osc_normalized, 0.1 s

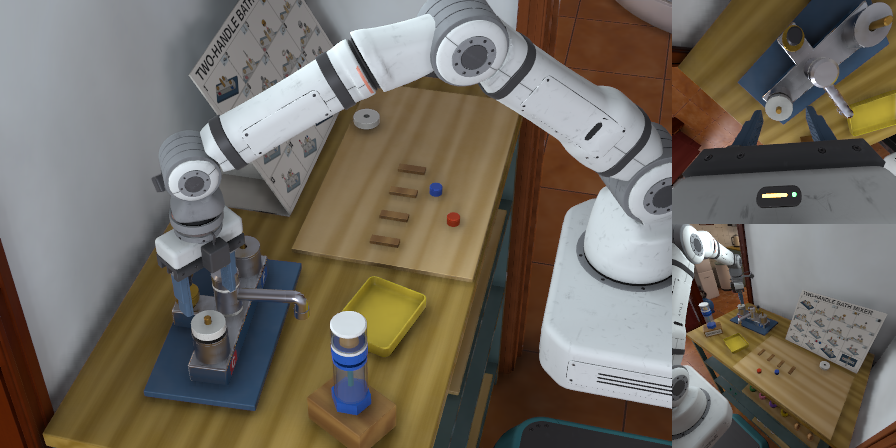R 618 325 155, 1 0 -100, -54 -84 -1, 62. Camera 106 1329 1230, 23 -72 -65, -96 -28 -3

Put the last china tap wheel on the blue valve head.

[-0.012, -0.149, 0.017, 0.000, 0.000, 0.000, -0.12]
